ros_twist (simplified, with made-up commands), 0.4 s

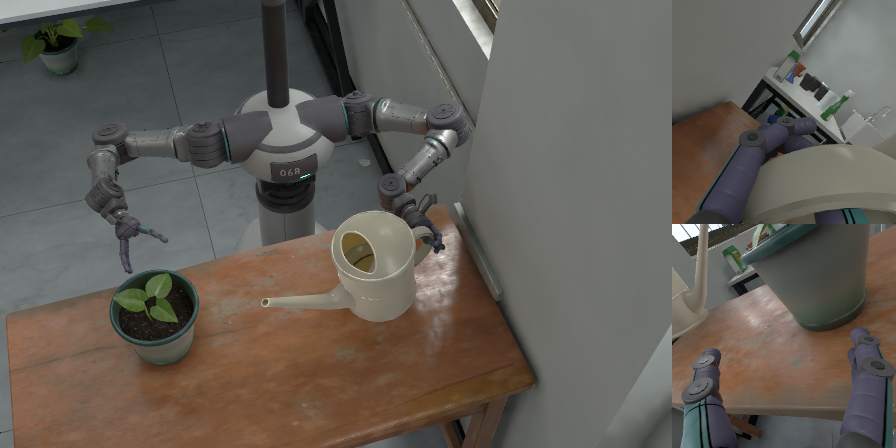R 279 -366 87, 92 36 -18, 27 -88 -39, 83, tips 0 -50 96, 8 49 97, -8 49 97. L 486 207 165, 97 26 1, 21 -81 55, 0, tips 0 -11 89, 8 14 88, -8 5 92. Camera 1399 -293 1543, -59 18 -79, 28 96 1

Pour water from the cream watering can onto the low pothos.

right_twist: {linear: {x: 0.000, y: 0.000, z: 0.000}, angular: {x: 0.00, y: 0.00, z: 0.00}}
right_gripper: {position: 0.083}
right_thumb: {thumb_x: 0.000, thumb_y: 0.000, thumb_z: 0.000}
right_index: {index_x: 0.000, index_y: 0.000, index_z: 0.000}
right_middle: {middle_x: 0.000, middle_y: 0.000, middle_z: 0.000}
left_twist: {linear: {x: 0.030, y: -0.157, z: 0.065}, angular: {x: 0.18, y: 0.02, z: -0.39}}
left_gripper: {position: 0.000}
left_thumb: {thumb_x: 0.000, thumb_y: 0.000, thumb_z: 0.000}
left_index: {index_x: 0.000, index_y: 0.000, index_z: 0.000}
left_middle: {middle_x: 0.000, middle_y: 0.000, middle_z: 0.000}
